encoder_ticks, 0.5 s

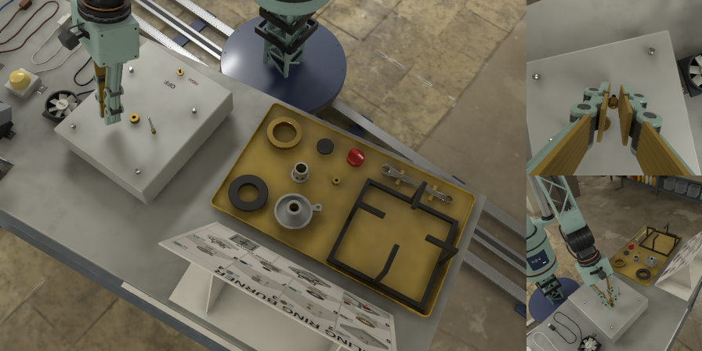R joints -7 38 122 22 2 1, 771 92 918, 32 5 -95, -26 -96 -14, 13. Torso joints 149. Camera 1026 701 1833, -34 -26 -90, -64 77 2
1971,2477,3436,2304,2067,2057,13,149

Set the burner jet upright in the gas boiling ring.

1993,2536,3220,2172,2500,2060,0,149
